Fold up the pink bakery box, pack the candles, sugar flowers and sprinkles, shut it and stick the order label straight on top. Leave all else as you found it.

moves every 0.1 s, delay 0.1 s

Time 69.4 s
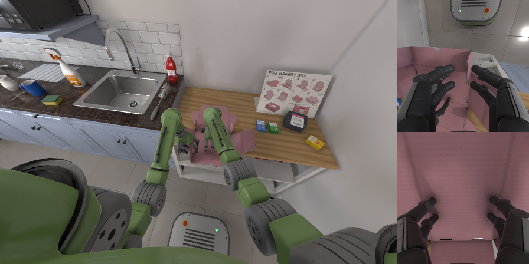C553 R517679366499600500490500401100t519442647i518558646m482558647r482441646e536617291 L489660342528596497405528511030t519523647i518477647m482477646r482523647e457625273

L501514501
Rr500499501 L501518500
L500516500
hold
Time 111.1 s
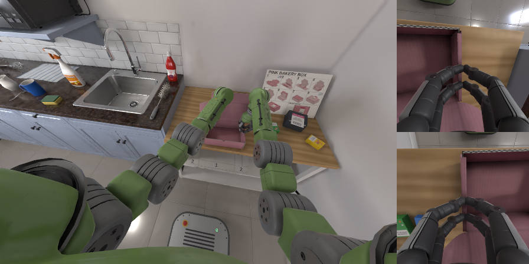C553 R572661379501600502401501515000t519499645i518510645m482510645r482496646e560598302 L511660385471596505406471516000t518507648i518495646m482495646r482507648e490595316

L500515499i500503499m500503499r500493497
L499516499m500501499
L498515499t500494497r500492496
Li500499501r500492496
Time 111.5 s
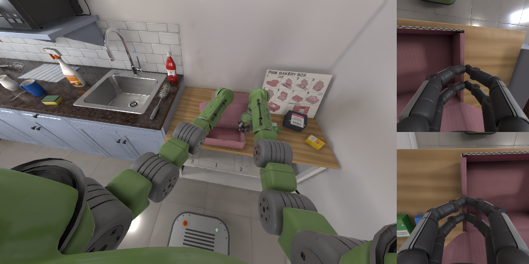C553 R572661379501600502401501515000t519499645i518510645m482510645r482496646e560598302 L512661386471596505406471516000t518509648i518499643m482498643r482509648e491595317

Lt500493497m500498502
L497513499t500492497i500497502m500497502
Lr500492496
L497511499499500499500t500493497i500496502r500493497
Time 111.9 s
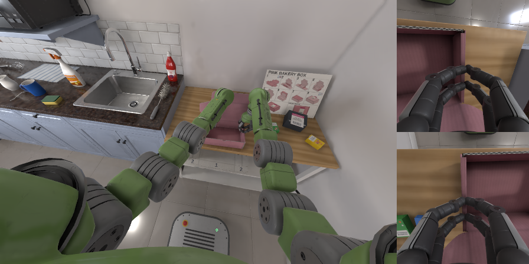C553 R572661379501600502401501515000t519499645i518510645m482510645r482496646e560598302 L512661386471596505406471516000t518510648i518499642m482499642r482509648e491595317

L496503499498500492500t500498498i500491503m500492503r500498498
L495492499497500484500t500508499i500482504m500484504r500508499e478518495
Re500506501 L495483500496500480500t500515500i500478504m500479504r500514500e475515496
L497477500497500481500t500514500r500514500
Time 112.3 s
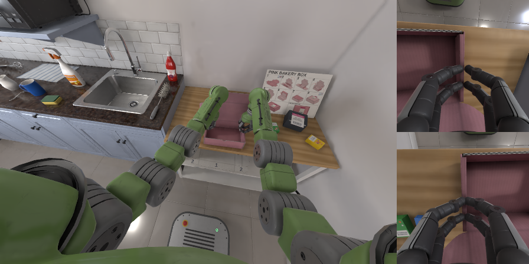C553 R572661378501600502401501515000t519499645i518510645m482510645r482496646e560599301 L512658385489599502402488517015t518516647i518485646m482486646r482514647e484600315

L498484500498500487500i500491501m500491501
Lt500502500i500498500m500497500r500503500
Lt500499500
Lm500501500r500499500
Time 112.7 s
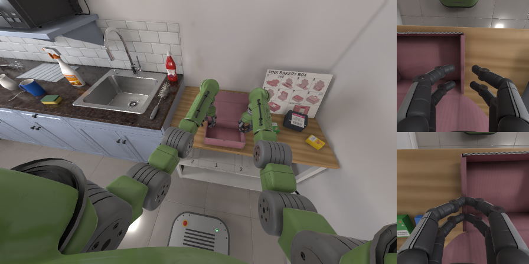C553 R572661378501600502401501515000t519499645i518510645m482510645r482496646e560599301 L512654385500600500401500517030t518523647i518477647m482477647r482523647e481600314

Li500501500
Lt500499500
Li500501500
L500501499i500501500
Lt500499500i500501500m500501500r500499500
L500501500i500501500
hold
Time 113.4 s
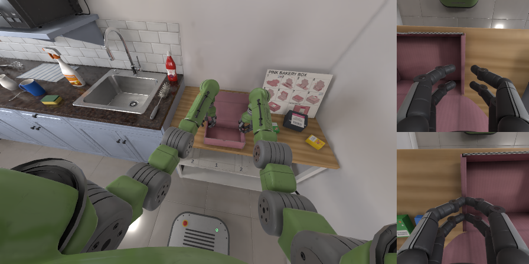C553 R572661378501600502401501515000t519499645i518510645m482510645r482496646e560599301 L512654385500600500401500517027t518521647i518479647m482479647r482521647e481600314

hold
R497500497
R497493497498500500500
R498490495497500493500
R498491492497500485500
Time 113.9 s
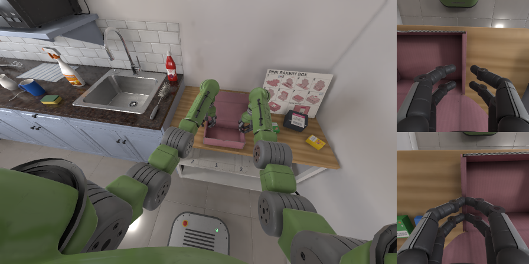C553 R571660377502600500401502516000t519499645i518510645m482510645r482496646e558598300 L512654384500600500401500517026t518521647i518479647m482479647r482521647e480600313

R497494490497501480500
R497497490497501481500
R498502494498500487500
R499509497
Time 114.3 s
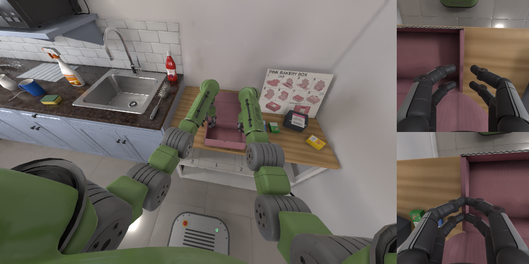C553 R572658374527596496405527516000t519498645i518509645m482509645r482496647e552600299 L512654384500600500401500517026t518521647i518479647m482479647r482521647e481600314

R500511499499500499500
R499511499i500461470m500460469r500545461
R497510499
R496512498
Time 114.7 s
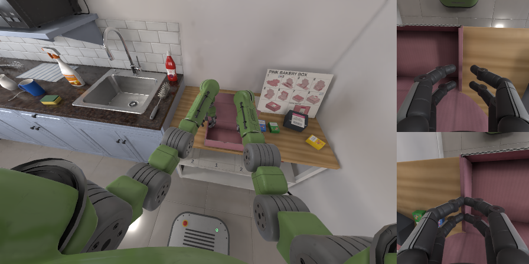C553 R571661374529595496406530516000t519497646i518508644m482508644r482495647e551601299 L512654384500600500401500517026t518521647i518479647m482479647r482521647e480600314

R497513498
hold
hold
R497504498
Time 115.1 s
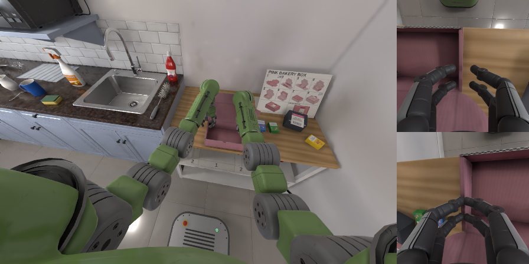C553 R572661375530595496406530516000t519497646i518508644m482508644r482495647e551601301 L512654385500600500401500517026t518521647i518479647m482479647r482521647e481600315

R497496498
R498487498
R499480498
R499483497
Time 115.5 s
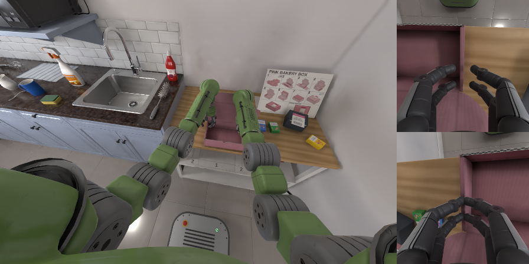C553 R571658374529596495406530516000t519497645i518508644m482508645r482495647e551599298 L512654384500600500401500517026t518521647i518479647m482479647r482521647e480600313

L499498497500500500500
hold
L500499499
hold
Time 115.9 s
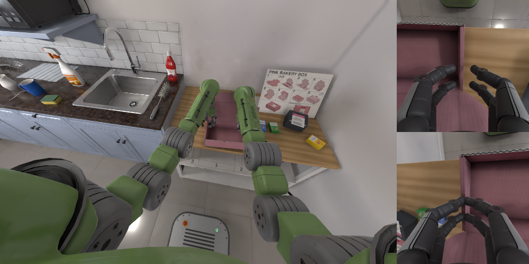C553 R571655374529596495406530516000t519498645i518508644m482508645r482496647e551599299 L512654384500600500401500517026t518521647i518479647m482479647r482521647e481600314

R500499499
R500501500
R500507503
R501511505
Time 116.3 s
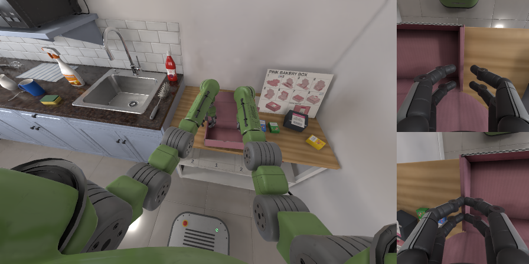C553 R571656374529596495406530516000t519498645i518508644m482508645r482495647e551598300 L512654384500600500401500517026t518521647i518479647m482479647r482521647e481600313

R501513506
R501510504
hold
hold
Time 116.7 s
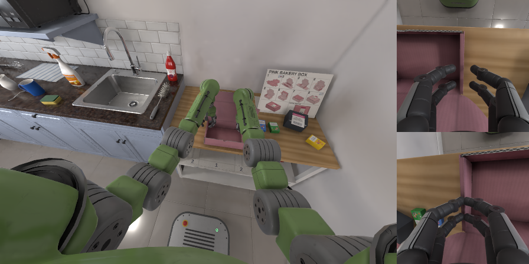C553 R571661377529596495406529516000t519497646i518508644m482508644r482495647e551598302 L512654384500600500401500517026t518521647i518479647m482479647r482521647e481600313

hold
Rt500527481i500465475m500463474r500541466
R499500499t500513491i500479489m500478488r500524483
Rt500496499i500498500m500498500r500500497
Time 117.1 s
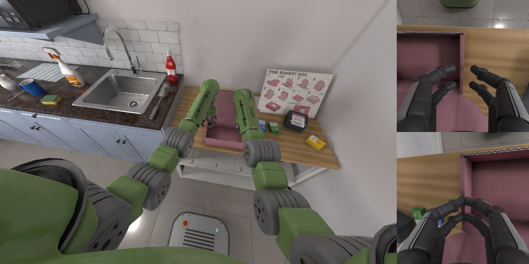C553 R571661377529596496406529516000t519497646i518508644m482508644r482495647e551599302 L512654384500600500401500517026t518521647i518479647m482479647r482521647e481600314

R500499499t500489501i500506502m500506502r500491499
Rt500487502i500508503m500508503r500490500
R500497499t500491502r500492501
R500494499t500497501i500503501m500504501r500497501
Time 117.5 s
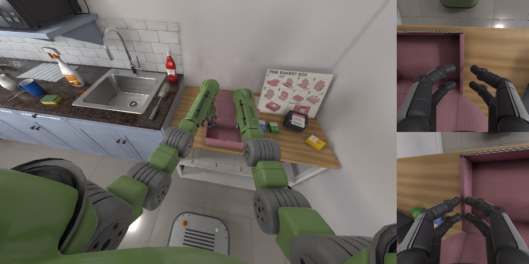C553 R571661377529596495406529516012t519485646i518513646m482514647r482486646e551598302 L512654384500600500401500517026t518521647i518479647m482479647r482521647e481600313

R499491498m500501500
R499490498t500501500
R499491498m500499500
R500494499
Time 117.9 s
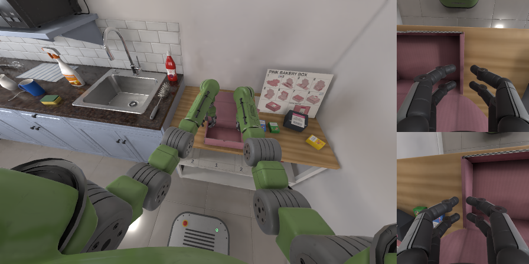C553 R571657377529596495406529516012t519486647i518514647m482515647r482486647e551597302 L512654384500600500401500517026t518521647i518479647m482479647r482521647e481600313

hold
hold
R501500497t500505500i500495500m500494500r500505500
R502501495
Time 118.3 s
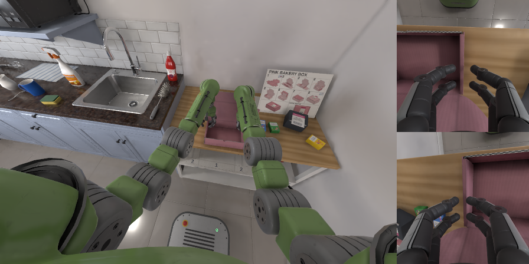C553 R571657377529596495406529516011t519487647i518513647m482513647r482487647e551597302 L512654384500600500401500517026t518521647i518479647m482479647r482521647e481600313

R503502494500499500500t500505500i500495500m500494500r500506500
R503501494t500505500i500495500m500494500r500506500
R502501496t500505500i500495500r500506500
R500503498t500503499i500495498m500494498r500505498
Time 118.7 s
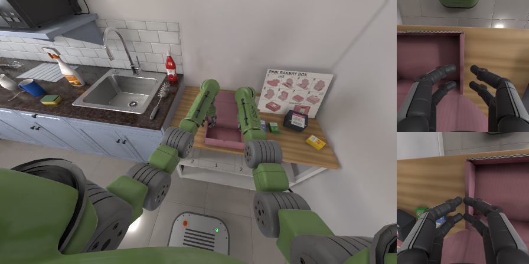C553 R573658375529596495406529515000t519493647i518508647m482507648r482493647e552599301 L512654384500600500401500517026t518521647i518479647m482479647r482521647e481600313

R499504499t500514492i500479489m500478488r500521488
R499507499t500519489i500473484m500472483r500528483
R499509498t500511495i500484492m500482491r500517492
R498510498t500503499i500495499m500494498r500506498
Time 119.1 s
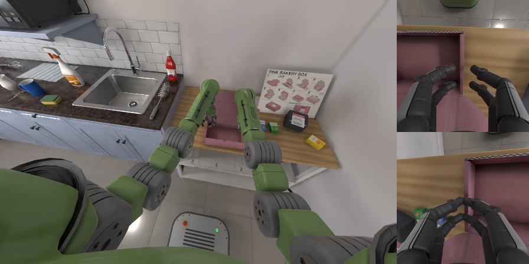C553 R573660376529596496406529515000t519495646i518505645m482504646r482494646e552599301 L512654384500600500401500517026t518521647i518479647m482479647r482521647e481600314

R498514498t500502499i500497499m500496498r500505498
R498517498i500498499m500497498r500505497
Rt500504498
Ri500502501
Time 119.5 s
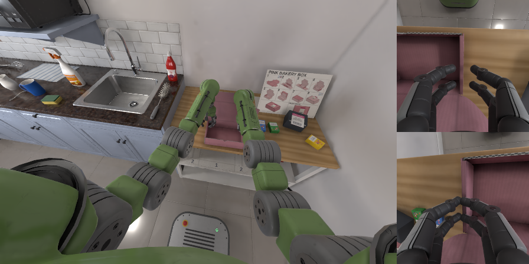C553 R572661377529596496406530515000t519490647i518501643m482500643r482489648e552599303 L512654385500600500401500517026t518521647i518479647m482479647r482521647e481600315

R501513497t500505497m500502501
Rr500508497
Ri500504503
R502509497t500504498i500505503m500504502r500507497 L497499499
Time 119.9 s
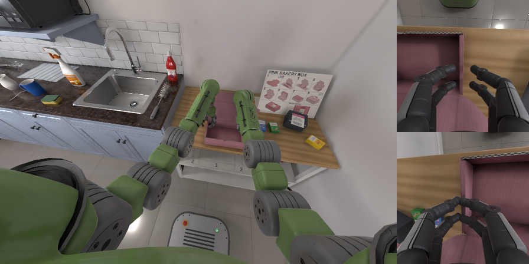C553 R572661377529596496406530515000t519490647i518500642m482500642r482489648e552599303 L512654385500600500401500517026t518521647i518479647m482479647r482521647e481600315

R502492496500498501500t500489503i500521508m500520508r500491502 L480494492
R504476495500494501500t500461505i500551510m500551509r500460504 L461487484
R507474491500486503500t500442501i500565504m500568503r500439500 L450482479
R510483486500477504500t500452497i500554497m500556497r500447496 L446479477
